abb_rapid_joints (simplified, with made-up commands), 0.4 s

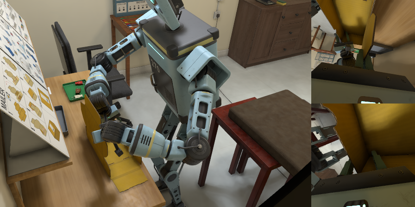R joints 75 9 -85 84 83 -95 -15, 341 9 851, -40 -3 -92, 92 0 -40, 51. L joints 57 52 -39 101 -79 76 -55, 469 208 1009, 5 -72 -69, 100 5 3, 3. Torso joints 489. Base. Camera 685 1110 1883, -37 -71 -61, -90 43 5
T_ROB_R: MoveAbsJ [74.9,8.7,-84.9,83.8,83.4,-95.1,-15.1], v10, fine, tool0;
T_ROB_R: g_MoveTo 51.2;
T_ROB_L: MoveAbsJ [57.3,51.7,-38.8,100.9,-78.9,75.5,-54.6], v10, fine, tool0;
T_ROB_L: g_MoveTo 2.7;
Set_torso [489.0];
Set_base [0.0,0.0,0.0];

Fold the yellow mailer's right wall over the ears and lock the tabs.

T_ROB_R: MoveAbsJ [74.5,6.4,-85.4,76.8,86.7,-98.3,-18.1], v80, fine, tool0;
T_ROB_R: g_MoveTo 51.3;
T_ROB_L: MoveAbsJ [58.0,51.3,-39.0,98.8,-77.5,78.0,-56.8], v30, fine, tool0;
T_ROB_L: g_MoveTo 0.0;
Set_torso [487.2];
Set_base [0.0,0.1,0.0];
